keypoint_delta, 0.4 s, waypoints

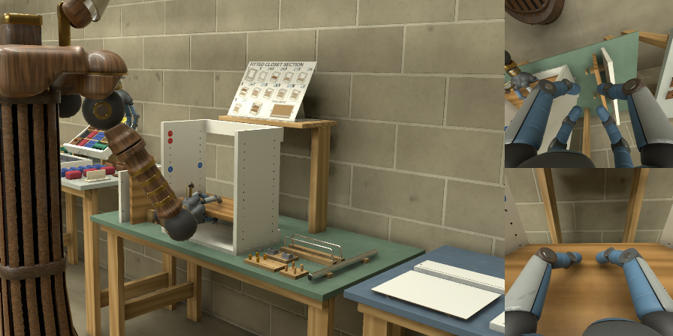R -153 579 2453, 66 3 75, 51 72 -47, 45, tips 0 -32 178, 32 -1 179, 0 32 179, -32 0 179. L -574 268 2614, 17 98 10, -96 14 25, 50, tips 0 35 179, 35 0 179, 0 -35 179, -35 0 179. Base. Camera 726, 0 16 99, 100 -2 0

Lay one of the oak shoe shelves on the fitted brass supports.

R417501402507501495499498501t500500500i500500500m500500500r500500500 L500500500504499498495500500t500500500i500500500m500500499r501500500 B500500500
